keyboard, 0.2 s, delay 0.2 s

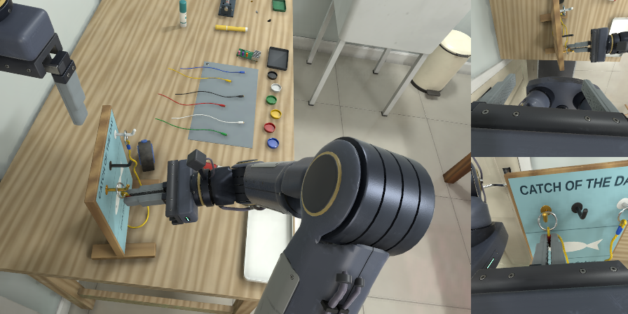R -129 580 281, -97 24 -7, -7 0 100, 4. L -211 320 272, 0 100 0, 99 0 -15, 110. Camera 1589, 9 83 55, 99 -11 0

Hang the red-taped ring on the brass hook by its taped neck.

R> z24
